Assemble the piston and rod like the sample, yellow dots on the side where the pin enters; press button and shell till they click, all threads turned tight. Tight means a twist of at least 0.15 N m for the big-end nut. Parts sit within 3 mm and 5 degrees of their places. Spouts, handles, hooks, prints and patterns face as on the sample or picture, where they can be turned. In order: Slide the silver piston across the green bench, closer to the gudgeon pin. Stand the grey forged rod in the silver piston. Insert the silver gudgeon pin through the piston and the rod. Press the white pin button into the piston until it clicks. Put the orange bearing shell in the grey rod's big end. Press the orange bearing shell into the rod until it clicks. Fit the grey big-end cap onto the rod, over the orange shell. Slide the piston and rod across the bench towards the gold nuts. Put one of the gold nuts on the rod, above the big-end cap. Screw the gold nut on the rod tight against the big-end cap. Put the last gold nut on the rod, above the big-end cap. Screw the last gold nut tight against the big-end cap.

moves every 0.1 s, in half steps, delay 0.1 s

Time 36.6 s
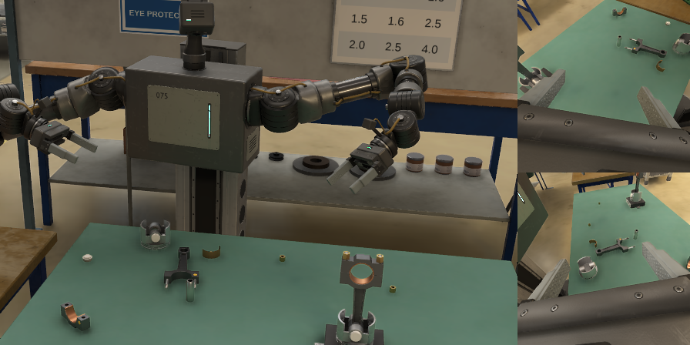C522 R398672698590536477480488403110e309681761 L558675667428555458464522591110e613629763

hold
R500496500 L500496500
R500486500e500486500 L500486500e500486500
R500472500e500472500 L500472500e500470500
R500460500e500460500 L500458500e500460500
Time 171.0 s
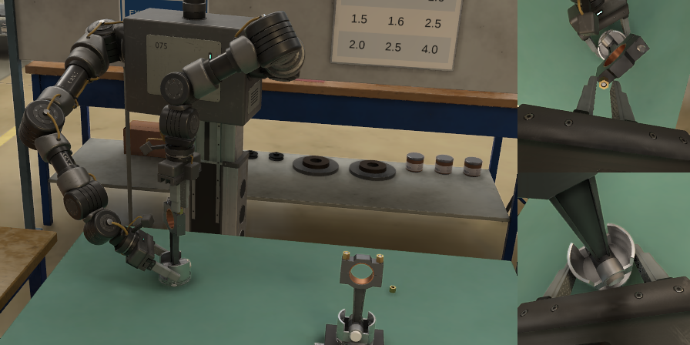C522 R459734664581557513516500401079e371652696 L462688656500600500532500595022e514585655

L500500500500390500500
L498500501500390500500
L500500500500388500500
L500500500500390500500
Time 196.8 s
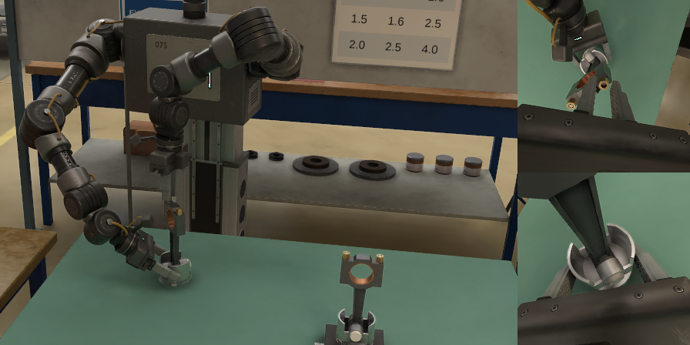C522 R459734664581557513516500401079e372652696 L454688671499600500519500598022e503583657

L500500500500388500500e505510496
L501500502502388499500
L501500502502388499500
L500500500499388498500
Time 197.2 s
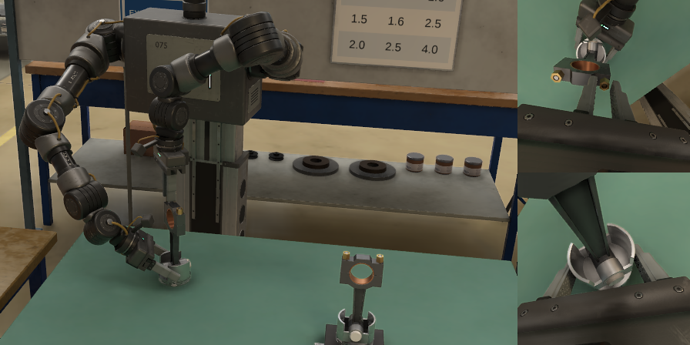C522 R459734664581557513516500401079e371652696 L454688671499600501441499581022e504586656

L500500500499388498500e500510496
L500500500502386499500
L500500500502388499500e505508496
L500500500500388500500
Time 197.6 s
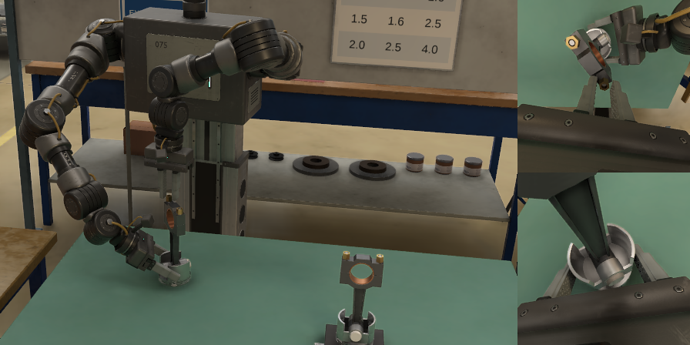C522 R459734664581557513516500401079e372652696 L454688671499600501401499513022e505588654

L501500502499388498500
L501500502502388499500
L500500500502388499500e505512496
L500500500500388500500
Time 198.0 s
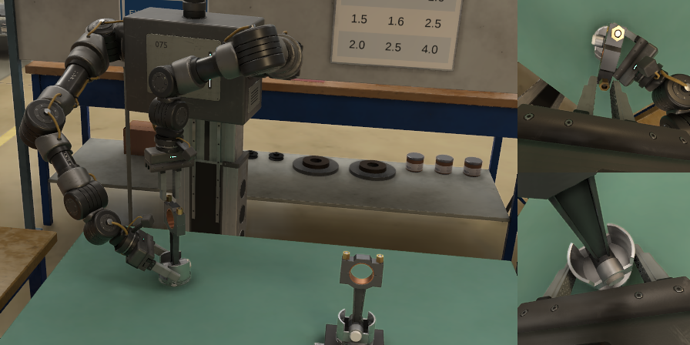C522 R459734664581557513516500401079e372652696 L454688671499600501423500436022e506591653

L500500500499388498500
L500500500502388499500e502506499
L498500501502386499500
L500500500500392500500
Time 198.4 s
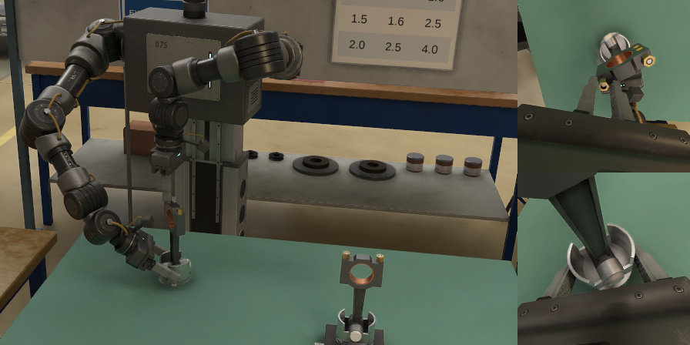C522 R459734664581557513516500401079e371652696 L454688671499600501493501400022e507593653

L500500500500410500500
L500502500500438500487
L501502502500480500500
L501500502500522500500
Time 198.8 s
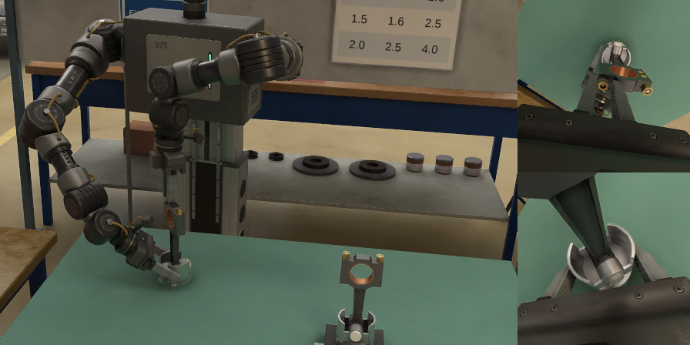C522 R459734664581557513516500401079e371652696 L454688671499600500547501412020e507595652

L500500500500566500500
L500500500500598500500e493486505
L500500500500610500500
L500500500500614500490
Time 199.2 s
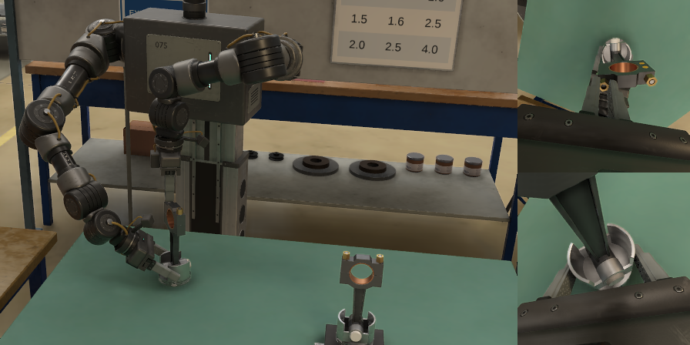C522 R459734664581557513516500401079e372652696 L454688671499600501498501400013e506593653

L500500500498614501500
L500500500498612501500e495486504
L500500500498614501500
L500500500498612501500e494482507
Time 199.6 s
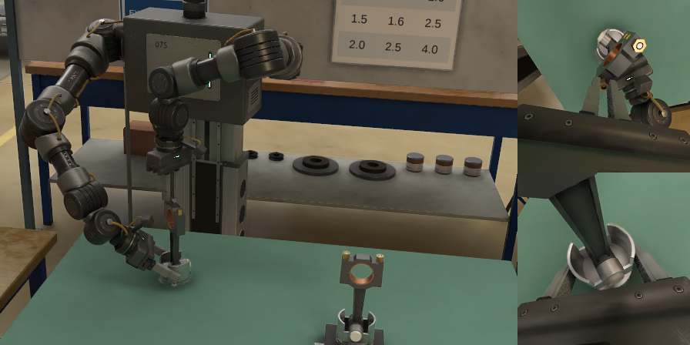C522 R459734664581557513516500401079e372652696 L454688671499600501425500434013e506591654

L500500500498612501500
L500500500498614501500
L500500500498614501500
L500500500498614501500e493486505
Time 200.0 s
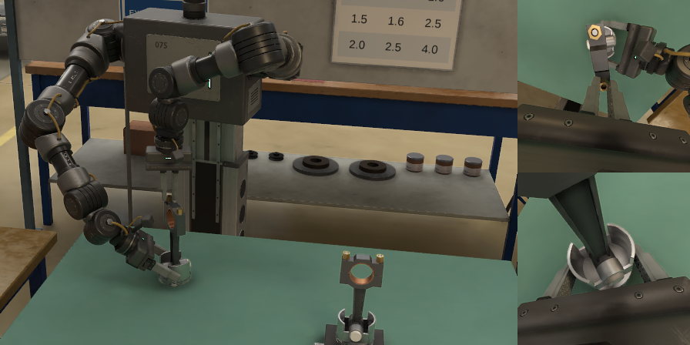C522 R459734664581557513516500401079e371652696 L454689671500600501400499509013e505588655

L500500500498614501500
L500500500498614501500
L500500500501614502500e497482508
L500500500501614502500
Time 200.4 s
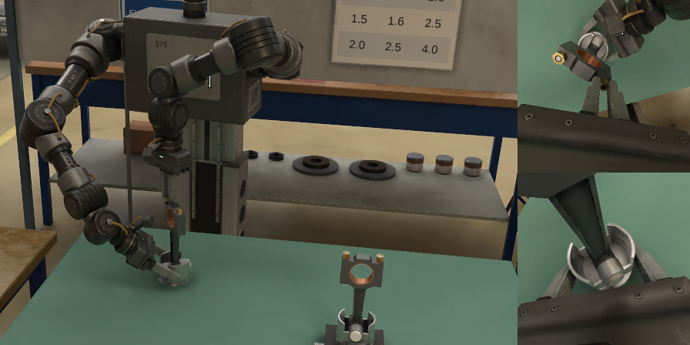C522 R459734664581557513516500401079e372652696 L454689671500600500439500579013e503585656

L500500500498614501500
L500500500498612501500
L500500500501614502500
L500500500501612502500e494486507
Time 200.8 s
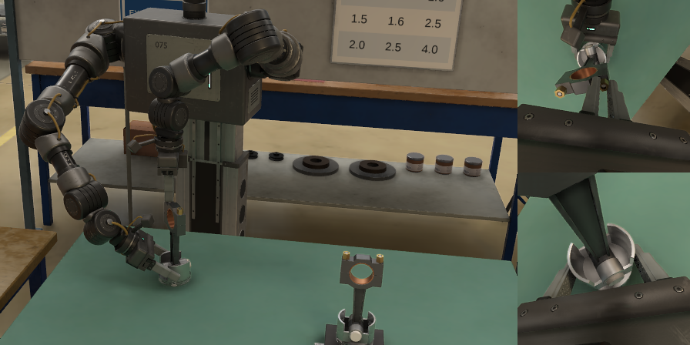C522 R459734664581557513516500401079e371652696 L454689671500600500517500599013e502583657

L500500500500614500500
L501500502498614501500
L501500502501614502500
L500500500500608500500e494486507
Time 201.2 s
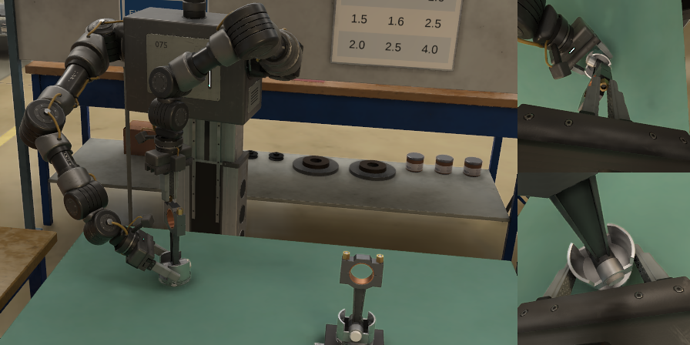C522 R459734664581557513516500401079e372652696 L454689671499600500584500555013e501580658

L498500501500588500500
L498500501500566500500
L500500500500536500500
hold
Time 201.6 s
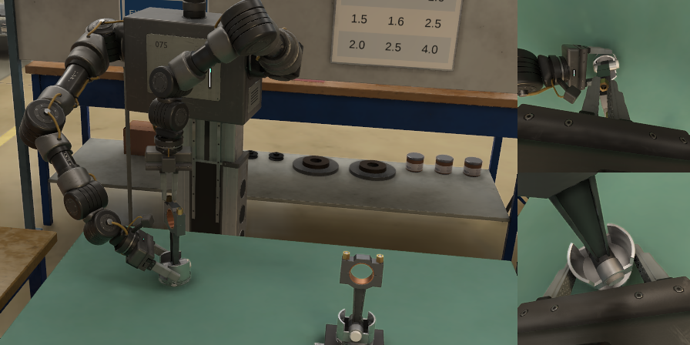C522 R459734664581557513516500401079e372652696 L454689671500600500600500500013e499578660

L500500500501502502500
hold
L500500500500500500500
L500498500500490500510
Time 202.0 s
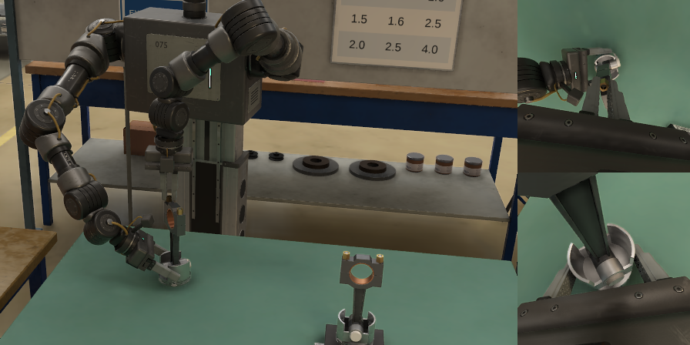C522 R459734664581557513516500401079e372652696 L454689671499600500600501498013e500578659

L500498500500472500509
L501496502500446500500
L501496502500416500500e506504498
L500496500502396499500
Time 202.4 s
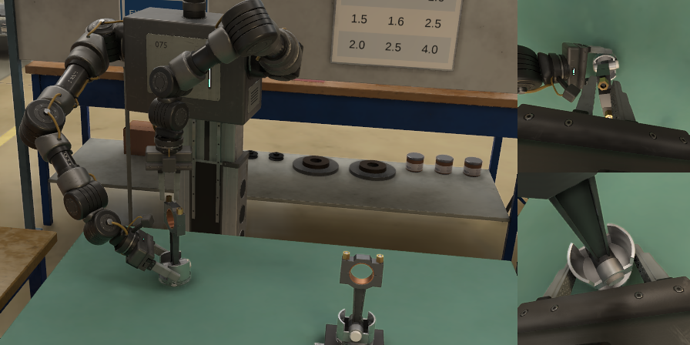C522 R459734664581557513516500401079e372652696 L454688671499600500597500526022e501579659

L500498500502388499500
L500500500500386500500e506510493
L500500500500388500500
L500500500500388500500
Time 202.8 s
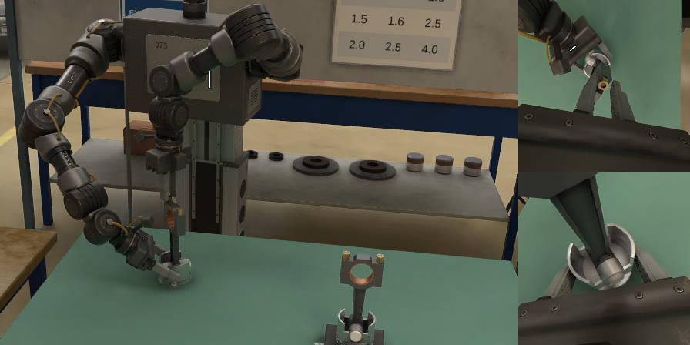C522 R459734664581557513516500401079e372652696 L454688671499600500548500588022e502581658

L498500501500388500500
L500500500500388500500e503510497
L501500502502388499500
L501500502502388499500
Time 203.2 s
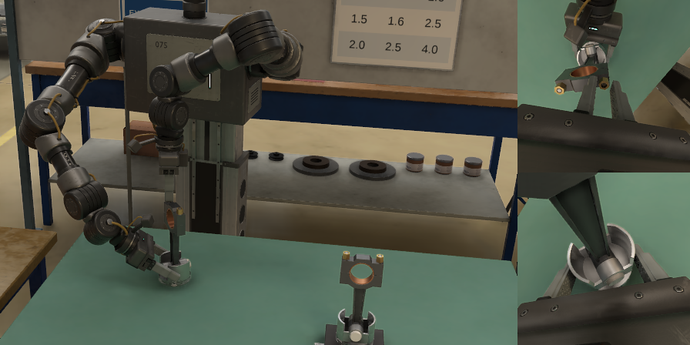C522 R459734664581557513516500401079e371652696 L454688671499600500470499595022e504584656

L500500500502386499500
L500498500499388498500e500510496
L500500500499388498500
L498500501500388500500e501508497
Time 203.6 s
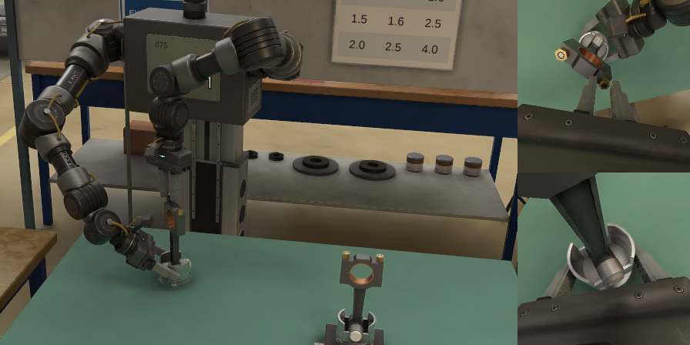C522 R459734664581557513516500401079e372652696 L454688671500600500410499543022e504587655

L500500500502388499500
L500500500502386499500
L501500502500386500500
L501500502500388500500e503510497
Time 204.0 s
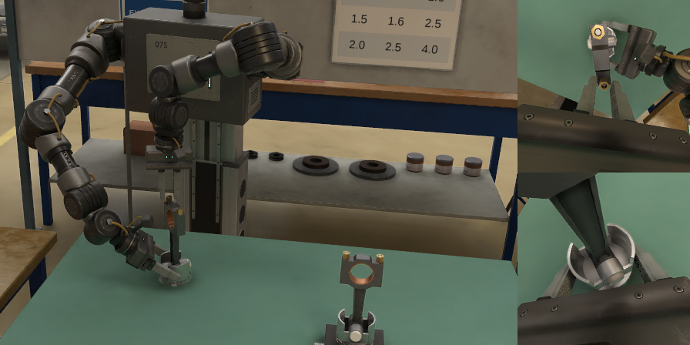C522 R459734664581557513516500401079e372652696 L454688671499600501407499463022e506590654

L500498500502388499500
L500500500502386499500
L500500500501388497500e499508498
L500500500499388498500
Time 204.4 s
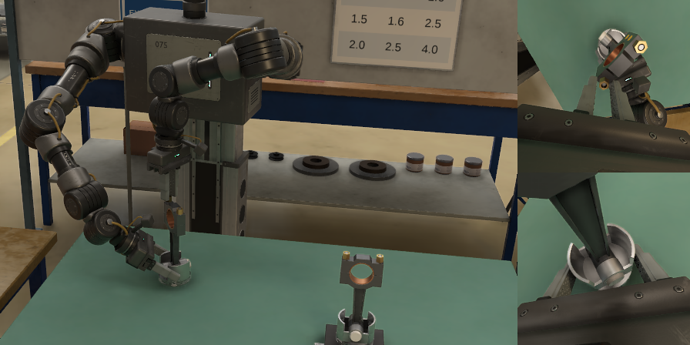C522 R459734664581557513516500401079e372652696 L454688671499600501463500407022e506592653

L500500500500388500500
L501502502500400500500
L500502500502422499500
L500502500500458500487
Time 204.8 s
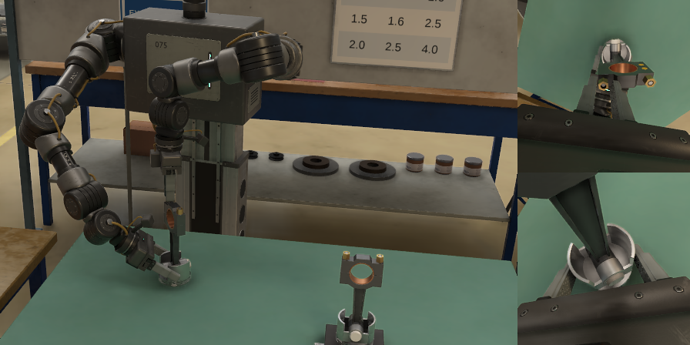C522 R459734664581557513516500401079e371652696 L454688671499600500536501407022e507595652

L498500501500500500500e500496500
L499500503500546500500e495486504
L500500500500584500500
L500500500500606500500
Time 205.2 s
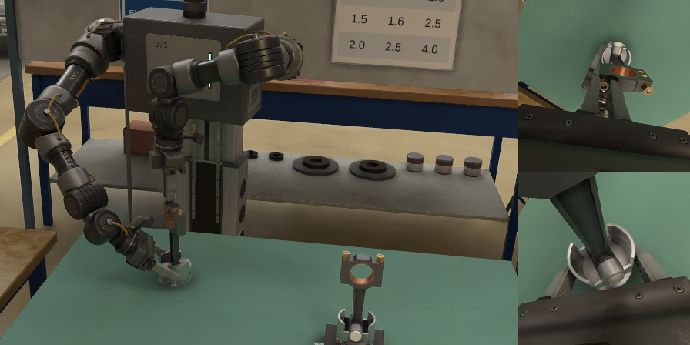C522 R459734664581557513516500401079e372652696 L454688671500600500526501404013e506594653

L500500500498612501500
L500500500498614501500e497486503
L500500500500614500490
L500500500500614500500
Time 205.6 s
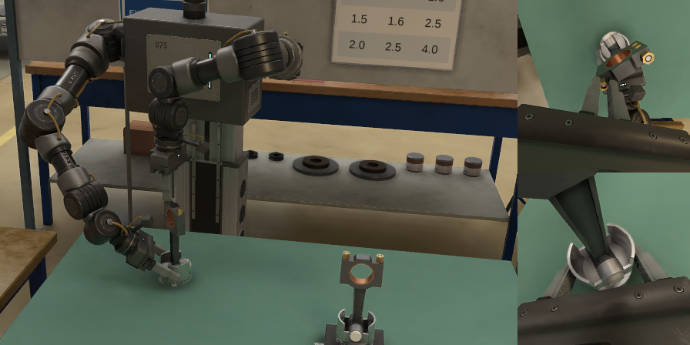C522 R459734664581557513516500401079e372652696 L454688671500600500448500414013e506591654

L500500500498612501500e497486503
L500500500499612503500
L500500500500614500500e494482507
L500500500500614500500
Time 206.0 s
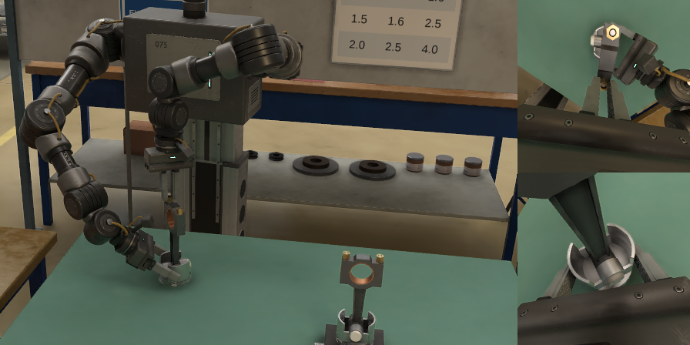C522 R459734664581557513516500401079e372652696 L454688671499600501402500479013e505589654

L501500502498616501500
L501500502499614503500
L500500500501614502500e496486506
L500500500500614500500
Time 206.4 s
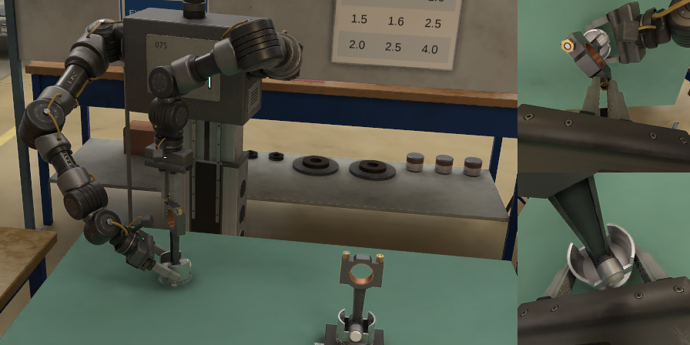C522 R459734664581557513516500401079e371652696 L454688671499600500418499558013e504586656

L500500500498614501500
L500500500498614501500
L500500500500614500500e494484507
L500500500500612500500
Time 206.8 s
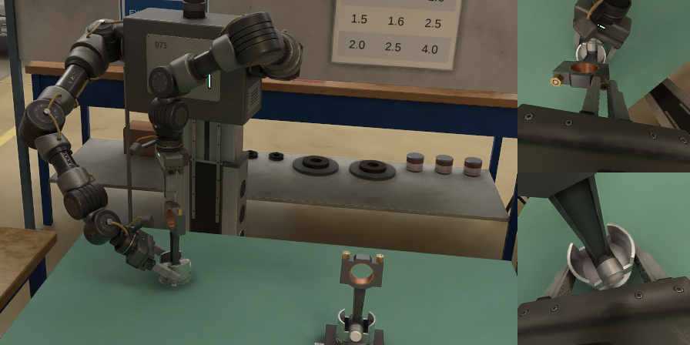C522 R459734664581557513516500401079e371652696 L454688671500600500487500599013e502583657

L500500500500614500500
L500500500501614502500e496486506
L500500500501614502500
L501500502500614500500
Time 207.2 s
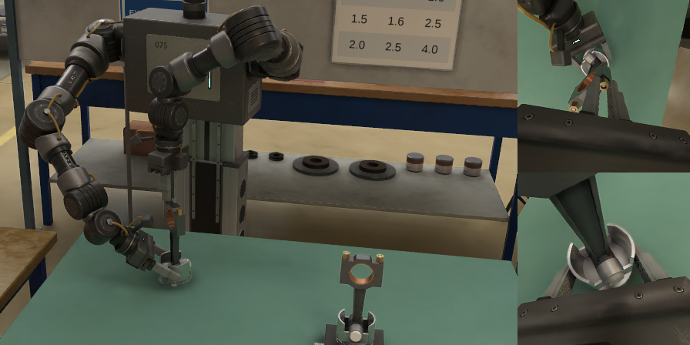C522 R459734664581557513516500401079e372652696 L454688671499600501564500577013e501580658

L501500502498612501500
L500500500500602500500
L500500500500580500500e494488507
L500500500500550500500
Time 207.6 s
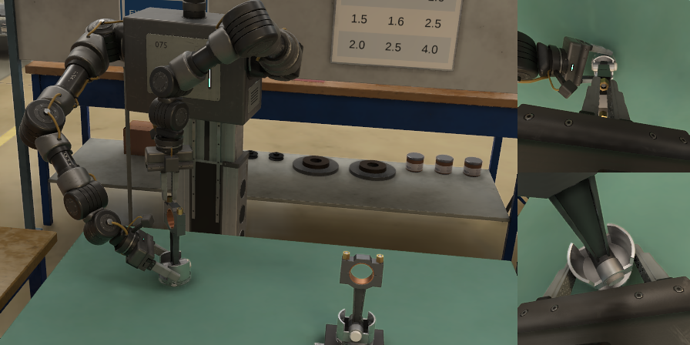C522 R459734664581557513516500401079e372652696 L454688671499600501599501512013e500578659

hold
L500500500500506500500
hold
hold
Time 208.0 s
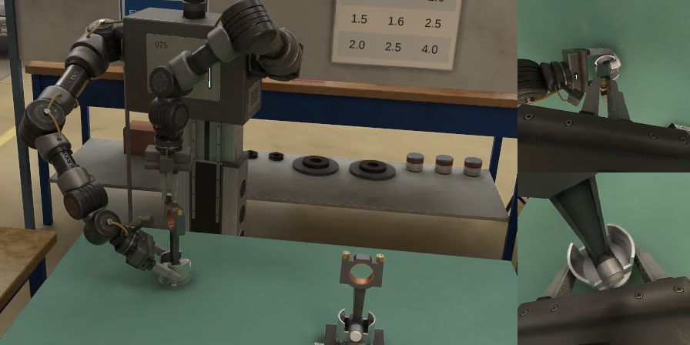C522 R459734664581557513516500401079e372652696 L454688671499600500600501496013e500578660

L500500500500482500510
L500498500500458500509
L500496500500428500500
L500496500500404500500
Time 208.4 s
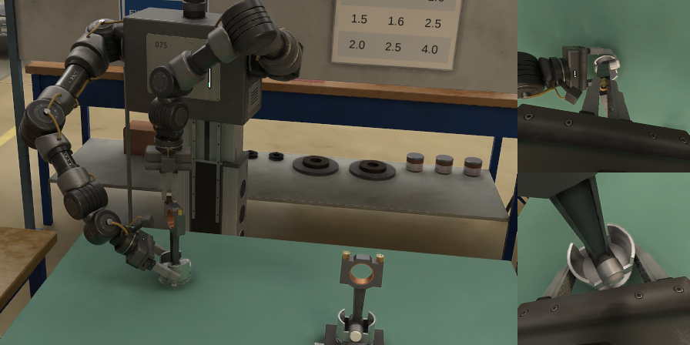C522 R459734664581557513516500401079e371652696 L454688671499600500599501516021e501579659

L501498502502392499500e507508495
L500498500502388499500
L500498500500388500500
L500500500500388500500
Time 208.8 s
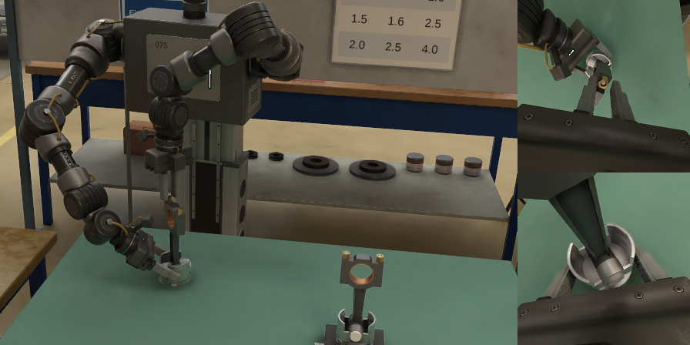C522 R459734664581557513516500401079e371652696 L454688671499600501559500581022e502581658

L501500502500388500500e504510494
L500500500502388499500
L500500500502388499500
L500500500501388497500e502514495
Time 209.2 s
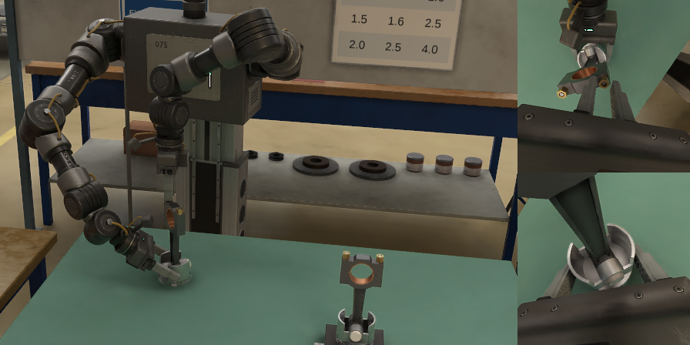C522 R459734664581557513516500401079e372652696 L454688671499600501483499598022e504584656

L500500500499386498500
L498500501500388500500e503508497
L501500502500388500500
L503500501502390499500
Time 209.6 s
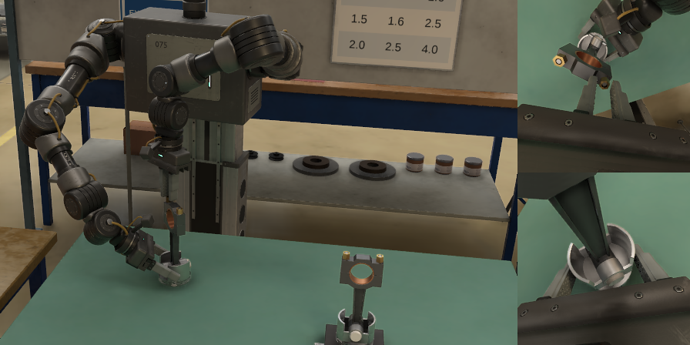C522 R459734664581557513516500401079e372652696 L454688671499600501416499555022e504586655

L500500500502388499500
L498500501500388500500e501510497
L500500500499388498500
L501500502501388497500
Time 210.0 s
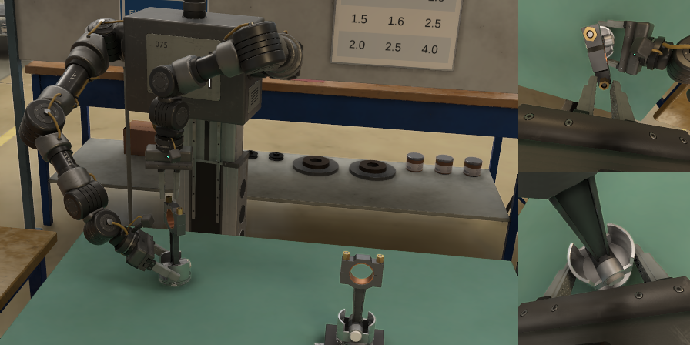C522 R459734664581557513516500401079e372652696 L454688671499600500403499477022e505589654

L500500500502388499500
L500500500500388500500e503508497
L500500500500388500500
L501500502502388499500
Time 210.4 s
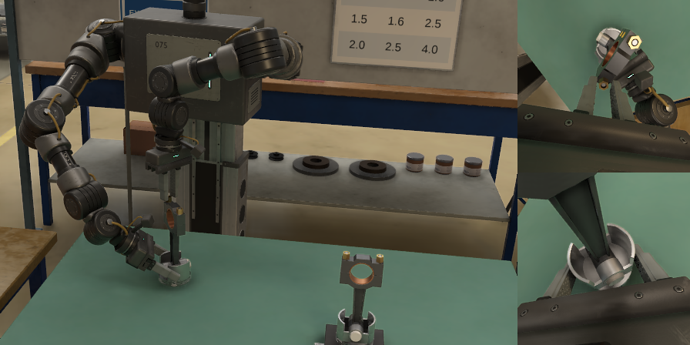C522 R459734664581557513516500401079e372652696 L454688671499600500449500414022e506591653

L500500500502388499500
L500502500500392500500e501510497
L500502500500410500500
L499500503502438499487
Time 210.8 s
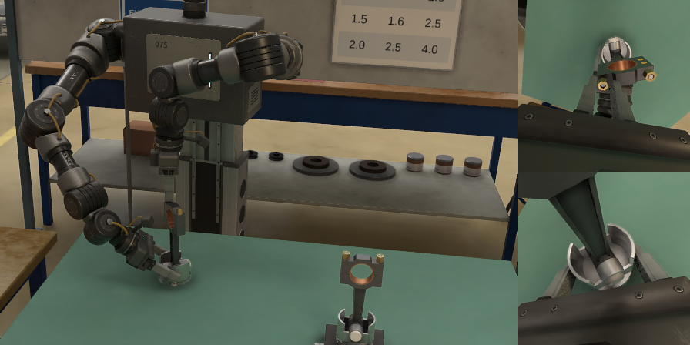C522 R459734664581557513516500401079e372652696 L454688671499600500525500403022e507594653

L500500500502482499500
L500500500500522500500
L500500500498564501500
L500500500498596501500e495488504
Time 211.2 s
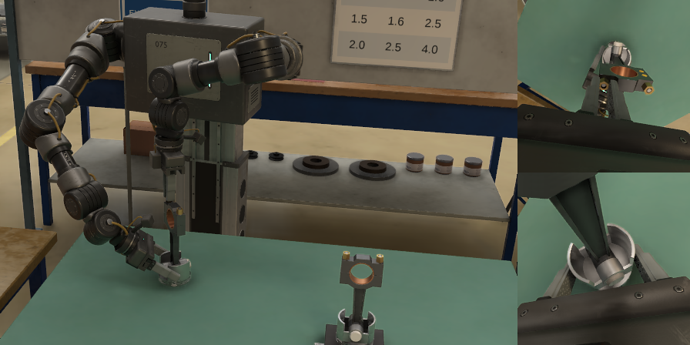C522 R459734664581557513516500401079e372652696 L454688671499600501530501404013e507594652

L500500500498610501500
L500500500500612500500e495486504
L500500500500614500490
L500500500498614501500
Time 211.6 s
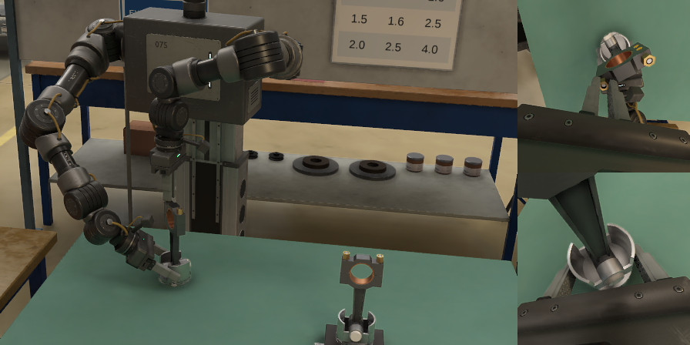C522 R459734664581557513516500401079e372652696 L454688671499600501454500411013e506592653

L501500502498614501500e494484507
L500500500498612501500
L500500500500612500500
L500500500500612500500e495486504
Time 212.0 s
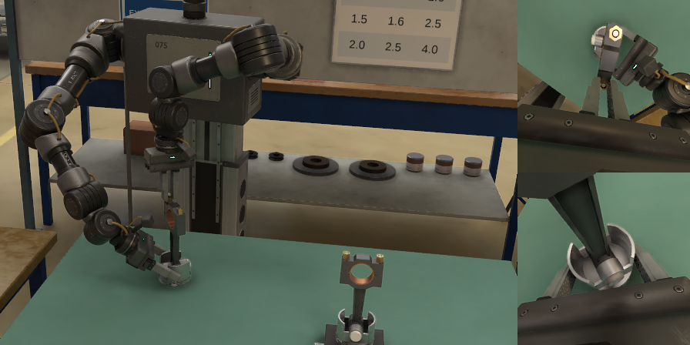C522 R459734664581557513516500401079e371652696 L454688671500600500403500474013e505589654

L500500500499612503500
L501500502499612503500
L500500500498612501500e494486507
L500500500500612500500
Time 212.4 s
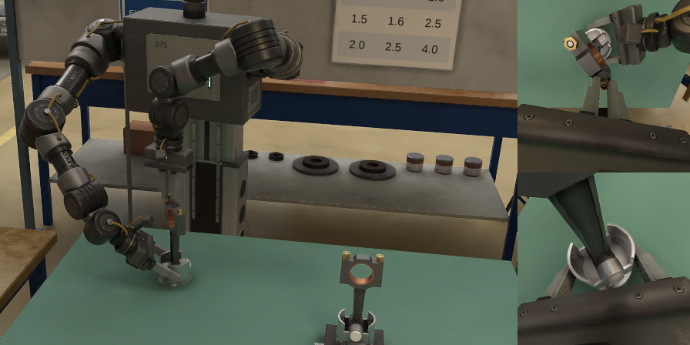C522 R459734664581557513516500401079e371652696 L454688671499600500414499552013e504586655

L500500500500614500500
L500500500499612503500e494486507
L500500500499614503500
L500500500500612500500
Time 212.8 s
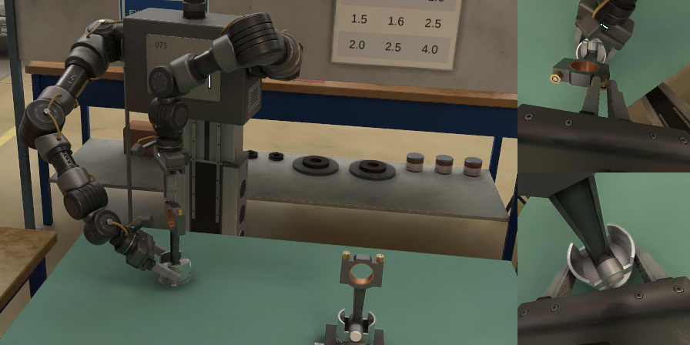C522 R459734664581557513516500401079e372652696 L454688671499600500480499598013e503583657

L500500500500612500500
L500500500500612500500e492486507
L500500500500614500500
L500500500498614501500
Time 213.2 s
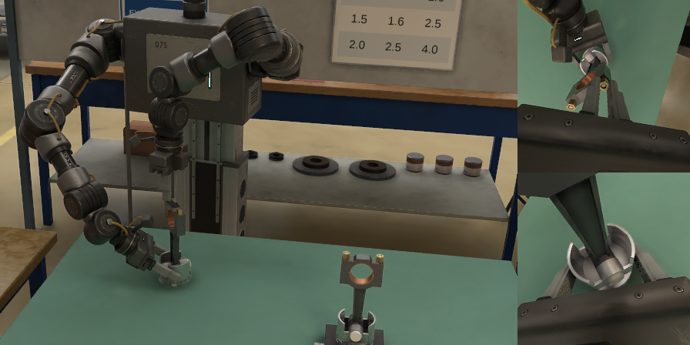C522 R459734664581557513516500401079e372652696 L454688671500600501557500582013e501581658

L500500500498612501500e494486507
L500500500500608500500
L500500500500590500500
L500500500500566500500
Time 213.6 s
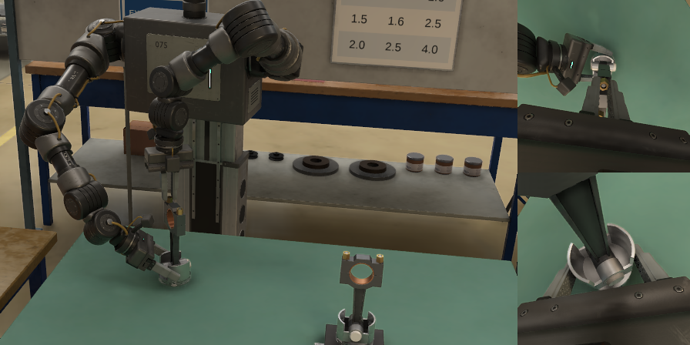C522 R459734664581557513516500401079e372652696 L454688671500600501599500517013e500579659

L500500500500536500500
hold
hold
hold
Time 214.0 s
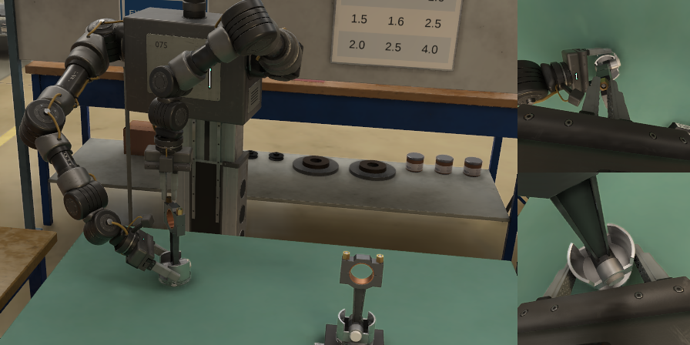C522 R459734664581557513516500401079e372652696 L454688671500600501600500495013e500578659

L501500502500482500510e499496503
L501498502500460500509
L500498500500430500500
L500496500500402500500
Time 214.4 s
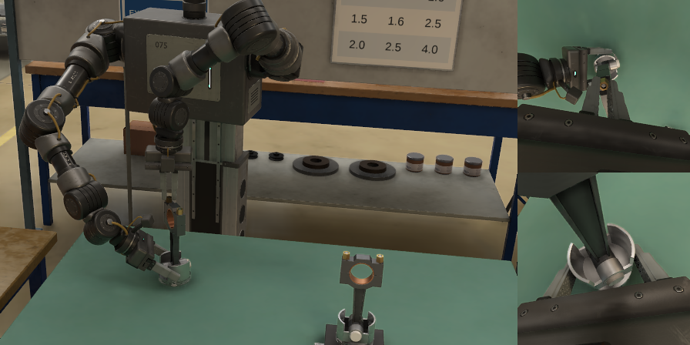C522 R459734664581557513516500401079e371652696 L454688671499600500599501514021e500579659

L500498500502390499500
L501500502502388499500e504510494
L500500500500388500500
L500500500500388500500
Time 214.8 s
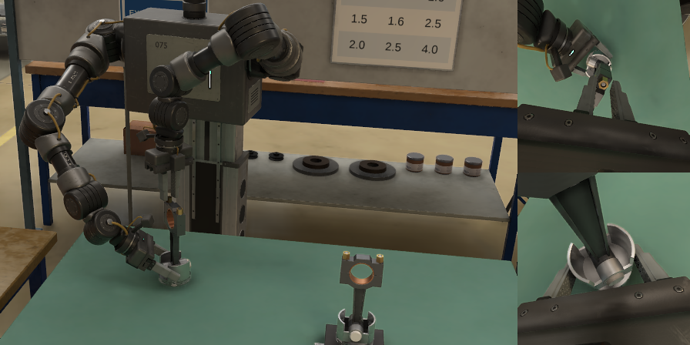C522 R459734664581557513516500401079e372652696 L454688671499600501560500580022e502581658

L500500500502388499500
L500500500502388499500e503510497
L500500500499388498500
L499498503499388498500
